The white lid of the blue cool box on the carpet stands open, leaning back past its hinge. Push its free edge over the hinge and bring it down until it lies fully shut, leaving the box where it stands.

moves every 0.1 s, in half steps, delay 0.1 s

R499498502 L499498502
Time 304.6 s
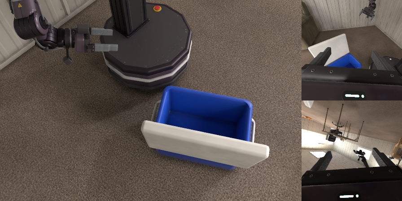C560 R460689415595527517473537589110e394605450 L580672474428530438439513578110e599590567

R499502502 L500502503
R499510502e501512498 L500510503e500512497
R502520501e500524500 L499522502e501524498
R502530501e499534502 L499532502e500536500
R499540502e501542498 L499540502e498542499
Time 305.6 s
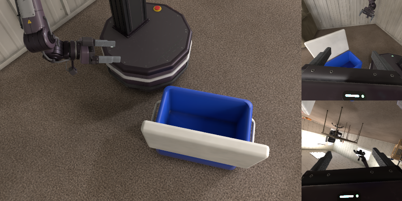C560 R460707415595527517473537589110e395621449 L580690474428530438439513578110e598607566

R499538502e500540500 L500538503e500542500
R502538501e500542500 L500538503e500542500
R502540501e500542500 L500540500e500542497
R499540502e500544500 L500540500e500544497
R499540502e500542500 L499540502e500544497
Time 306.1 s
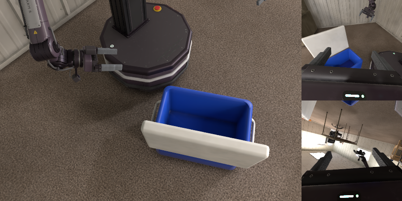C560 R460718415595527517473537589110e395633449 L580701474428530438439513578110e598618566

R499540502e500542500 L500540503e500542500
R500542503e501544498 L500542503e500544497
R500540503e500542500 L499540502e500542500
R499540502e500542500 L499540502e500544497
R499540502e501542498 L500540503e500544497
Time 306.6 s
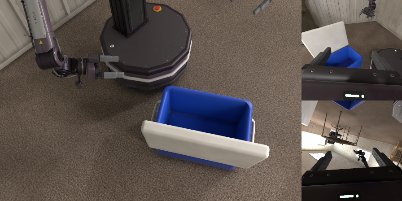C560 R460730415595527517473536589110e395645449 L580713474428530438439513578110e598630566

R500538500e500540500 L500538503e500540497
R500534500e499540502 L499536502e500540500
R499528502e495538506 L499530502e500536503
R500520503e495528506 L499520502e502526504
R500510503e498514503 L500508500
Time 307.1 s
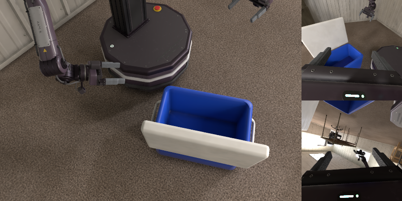C560 R460739415595527517473536589110e394655450 L580722474428530438439513578110e599640567

hold
hold
hold
hold
R506500479499506504500 L500500503
R513502454497514510500
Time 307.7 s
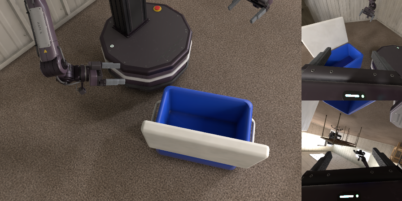C560 R460739413595529515474536590110e394655451 L580722474428530438439513578110e599640567

R518504428496524515500
R519504409495532519500
R520504395494536521500
R521504387494538521500
R521502385494538521500e539550515
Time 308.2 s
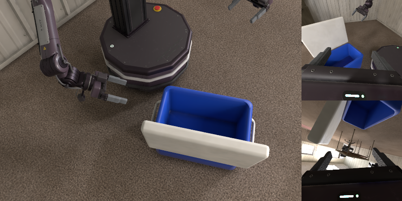C560 R466741388589544487495537593110e397663458 L581722474428530438439513578110e599640567

R521504387493538520500e557564514
R525508398493536520500e562558508
R528512411494534518500
R525510431495528514500e546534495
R521510456495520509500e543530500
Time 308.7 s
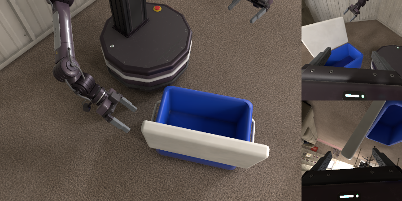C560 R473743361572556459517543589110e412677459 L581722474428530438439513578110e599640567

R513506480e527518501
hold
R499498502
hold
hold
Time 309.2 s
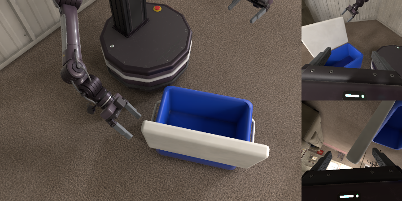C560 R475744358569557455520545587110e415679459 L581722474428530438439513578110e599640567

hold
hold
R500498503
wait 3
R517510498e522512497
R535524497500502503500e545524494
R551534496e560528494
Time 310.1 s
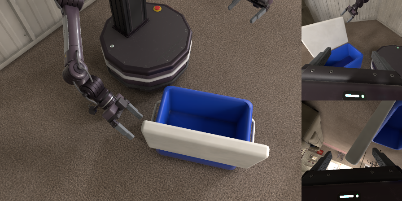C560 R479747358568558455520545587110e420681459 L580722474428530438439513578110e599640567

R556534500500500500500e556524493
R553524516493494500500e536516505
R545510537486490499500
R536494558477486497500
R535492580474478498500
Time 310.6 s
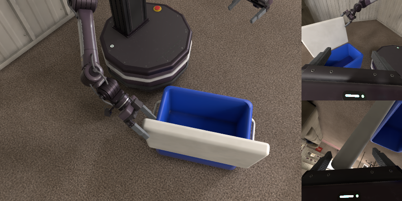C560 R491751364571552453516554583110e427686464 L580722474428530438439513578110e599640567

R533496586474476500500e477498553 L500500500
R533498586473476502500e472492546
R531504587473476502500
R529508588473474502500 L499498502
R529514588474474505500
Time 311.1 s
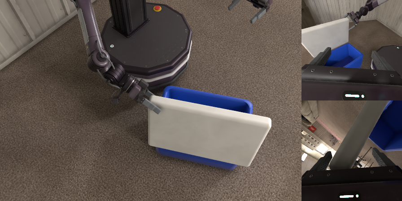C560 R499751387581541458498574568110e421684478 L581722474428530438439513578110e599640567

R527520584474476508500
R526526581473476509500
R523532578474476510500
R521540577476478512500
R522544573475478513500
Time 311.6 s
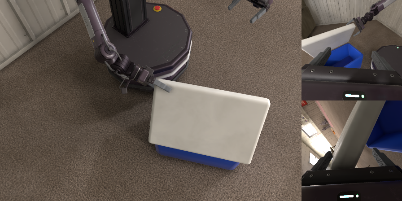C560 R506759409586539466478587545110e419683483 L581722474428530438439513578110e599640567

R520550569476478515500
R518554565475480516500
R516558561477480517500
R516562558478480519500
R514566551478482519500
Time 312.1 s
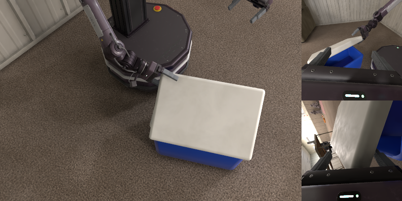C560 R511775426585545474458589518110e422684483 L581722474428530438439513578110e599640567

R514564544480486520500
R512556534483488519500
R508550529485490516500
R503546522487492513500
R499540517491494511500
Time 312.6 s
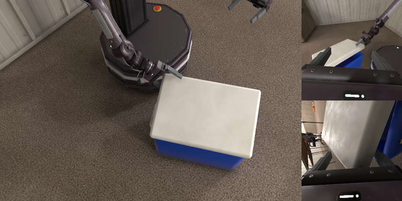C560 R514791435580554475444583498110e429687481 L581722474428530438439513578110e599640567

R490530510
R480524507499500502500
R475522506
R475522506
R475520506
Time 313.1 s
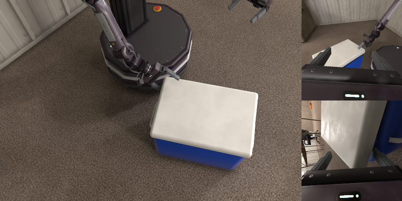C560 R509798438579555474442581495110e433689478 L581722474428530438439513578110e599640567

R478518506
R486510505
hold
hold
R500500500
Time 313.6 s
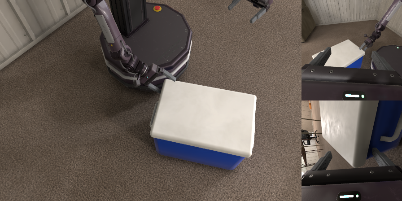C560 R506801438579555474442581495110e434689476 L581722474428530438439513578110e599640567

R497498500
R484486505
R467470510
R453448515
R448430515e410458545
R449420517
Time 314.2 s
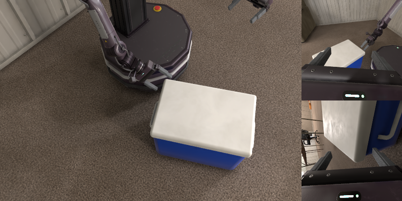C560 R499792441579556474441581496110e419683485 L581722474428530438439513578110e599640567

R459418514
R470430510
R481450505
R489474501
R497492500
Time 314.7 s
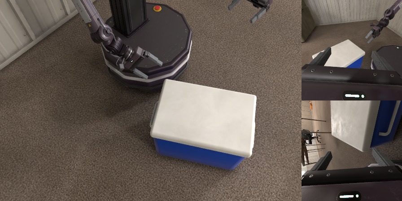C560 R490775443579556475441581495110e405672492 L581722474428530438439513578110e599640567

hold
hold
hold
hold
hold
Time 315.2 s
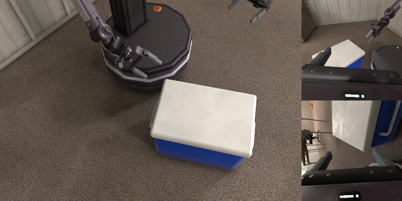C560 R490775443579556474442581495110e405673492 L581722474428530438439513578110e599640567

R497500500
hold
R498500499
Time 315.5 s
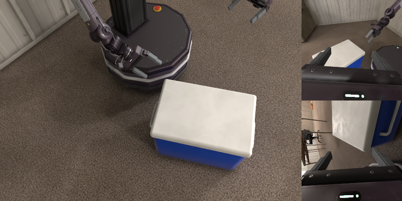C560 R490775443579556474442581495110e405673492 L581722474428530438439513578110e599640567

hold
hold
hold
hold
hold
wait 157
done
